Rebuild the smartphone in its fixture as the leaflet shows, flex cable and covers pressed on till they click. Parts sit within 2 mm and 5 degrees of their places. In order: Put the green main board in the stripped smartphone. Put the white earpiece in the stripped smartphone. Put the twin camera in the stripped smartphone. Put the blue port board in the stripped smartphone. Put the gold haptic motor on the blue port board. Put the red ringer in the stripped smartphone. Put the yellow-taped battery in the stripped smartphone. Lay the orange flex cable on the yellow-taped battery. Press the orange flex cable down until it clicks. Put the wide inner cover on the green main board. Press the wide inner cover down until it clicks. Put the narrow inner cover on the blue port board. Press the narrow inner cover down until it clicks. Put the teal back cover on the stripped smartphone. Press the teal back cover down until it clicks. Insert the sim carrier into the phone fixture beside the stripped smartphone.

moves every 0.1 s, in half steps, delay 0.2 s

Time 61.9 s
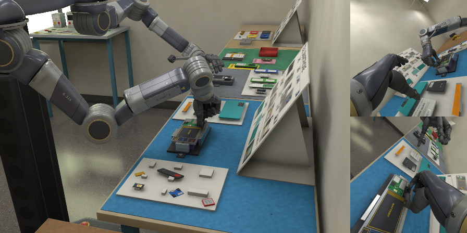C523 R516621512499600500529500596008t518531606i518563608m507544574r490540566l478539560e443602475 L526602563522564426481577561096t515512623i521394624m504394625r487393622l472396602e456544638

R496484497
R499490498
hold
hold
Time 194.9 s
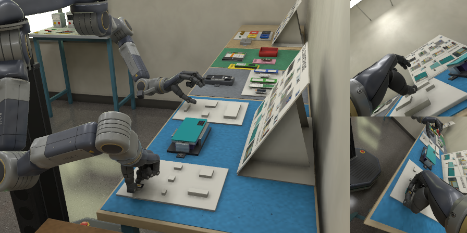C523 R471628437500600500530500596003t517533606i518558608m506544571r490540563l479540557e400608428 L514611556578541453465591522061t515491624i524415625m507415625r490460566l479461559e437568641

Rm500500497r500500497l500500498
R497496499t501504498i501496498m500500497r500501498l500501498
Rr500501498
Rt500501501i500498501m500500508r500500507l500499506
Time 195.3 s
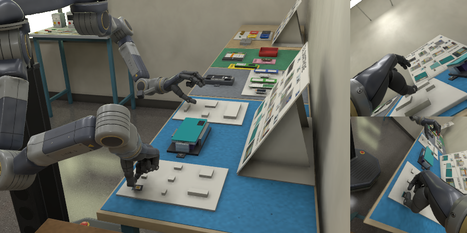C523 R471625437500600500530500595000t517535605i519555607m506544567r490540560l479540554e400606425 L514611556578541453465591522061t515491624i524415625m507415625r490460566l479461559e437568641

Rt500502502i500498502l500499500
Rl500499500
Ri500498500l501499500
Rl500499500
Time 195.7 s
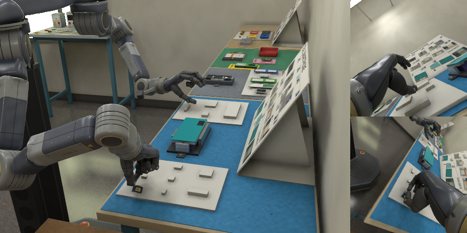C523 R470625437500600500530500595000t518538606i519553608m506543572r491540564l479540556e400606425 L514611556578541453465591522061t515491624i524415625m507415625r490460566l479461559e437568641

Rl500499500
Rl500499499
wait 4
Rt499494500i499508500l500501505
Rt499487500i498519501
Rt498480500i497522501
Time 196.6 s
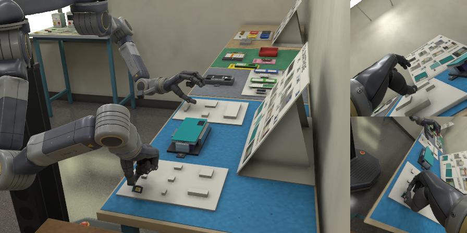C523 R470625437500600500530500595000t518538607i519553608m506544574r490541566l479538555e400606425 L514611556578541453465591522061t515491624i524415625m507415625r490460566l479461559e437568641

Rt497482506i497520509
Rt499483514i498525516
Rt498475516i499526513
Rt498475510i500523504
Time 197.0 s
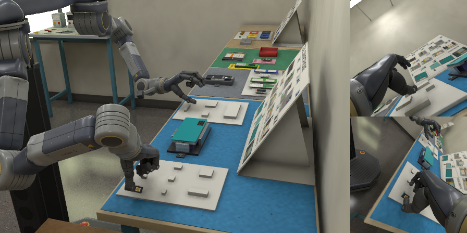C523 R470625437500600500530500595028t515518610i515578615m506544574r490541566l478539559e400606425 L514611556578541453465591522061t515491624i524415625m507415625r490460566l479461559e437568641

Rt501482502i501519498
Rt501492499i501512497
Rt501504500i500496501
R499492498501508502500t500513501i500483500e499494489
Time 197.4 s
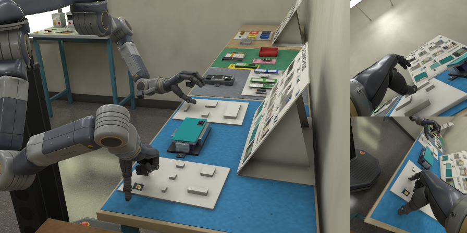C523 R470625437500600500530500595068t515491624i515605624m506544574r490541566l478539559e400606425 L514611556578541453465591522061t515491624i524415625m507415625r490460566l479461559e437568641

R500484496503516505500t500515497i500482498e493486479
R500488496504528512500t500513492i500487492e485482476
R500496496507540517500t501512484i501487484e482490487
R499500494511548517500t501509486i501489487
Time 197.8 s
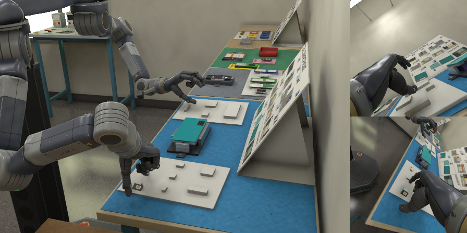C523 R471623437497600501538500593046t515505623i515588623m506544574r490541566l478539559e399605423 L514611556578541453465591522061t515491624i524415625m507415625r490460566l479461559e437569641

R499502494513548516500t501511491i501490492
R498502492512546514500t499508498m500500499r500500499
R498502492512546514500t499500499m500500501r499500500
R498502492516548512500t500502498i501496498m500499500
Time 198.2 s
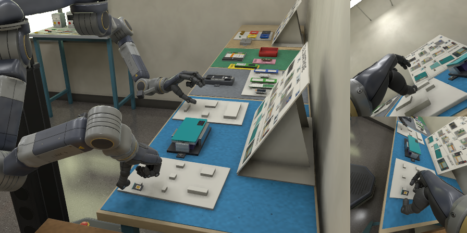C523 R470623436486598512567500574025t517518608i517574608m506544574r490541566l478539559e396605423 L514611556578541453465591522061t515491624i524415625m507415625r490460566l479461559e437568641

R498504492516548509500t501514495i502485494m500500498r500500498l501501498e480516522
R498504492516546509500t500502499i500499500m500500499r500500501l501500500
R496504493518546508500t500498501i499505502m500500501r500500501
R495502491519546506500
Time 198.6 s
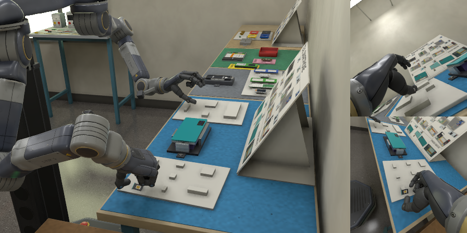C523 R470624434485595529589500545011t516527605i518564605m506543573r490541565l479539558e392609428 L514611556578541453465591522061t515491624i524415625m507415625r490460566l479461559e437569641

R494502492518546504500l500500501
R494504492518546504500
R494504494519548501500
R494504494520548499500
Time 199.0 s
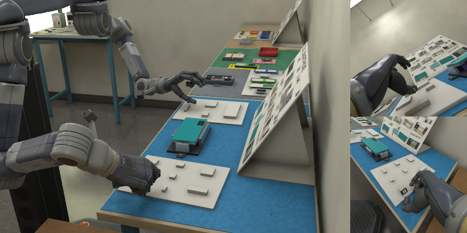C523 R470624433494588546599501511020t516522607i517572608m506543575r490541566l479539560e388613437 L514611556578541453465591522061t515491624i524415625m507415625r490460566l479461559e437568641

R494504494519546497500
R494504497517540498500
R495504498514534497500
R496506500510524497500
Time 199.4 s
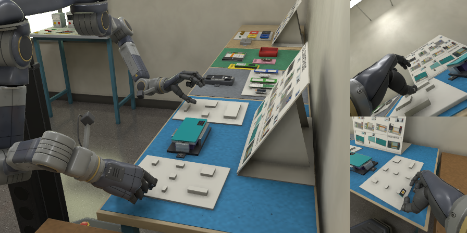C523 R470625432514581558597501476021t516522607i517572608m506543575r490541566l479539560e386619452 L514611556578541453465591522061t515491624i524415625m507415625r490460566l479461559e437569641

R497508504504510498500
R499506503
R501504502
R499502503
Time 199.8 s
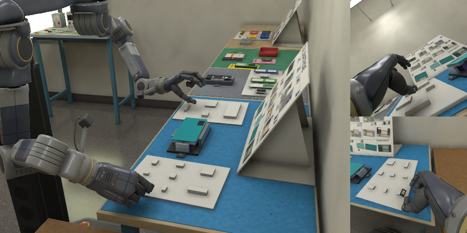C523 R470626433523577560592501462021t516522607i517572608m506543575r490541566l479539560e387621463 L514611556578541453465591522061t515491624i524415625m507415625r490460566l479461559e437569641

hold
hold
hold
R500502509490500507500
R502504517480502513500
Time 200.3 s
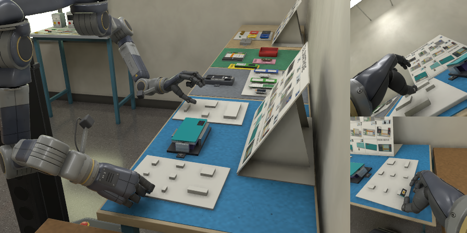C523 R470627433523577560593502462021t516522607i517572608m506543575r490541566l479539560e388621463 L514611556578541453465591522061t515491624i524415625m507415625r490460566l479461559e437569641

R501504520476502515500
R501506518480502513500
R502508512489502508500
R502510508
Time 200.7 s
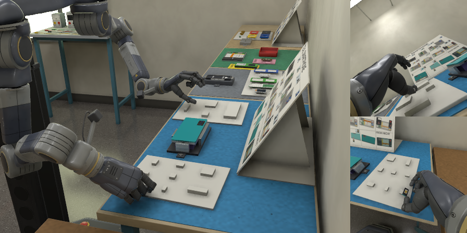C523 R470628436517585550592504461021t516522607i517572608m506543575r490541566l479539560e388621466 L514611556578541453465591522061t515491624i524415625m507415625r490460566l479461559e437569641

hold
hold
R497500499
hold
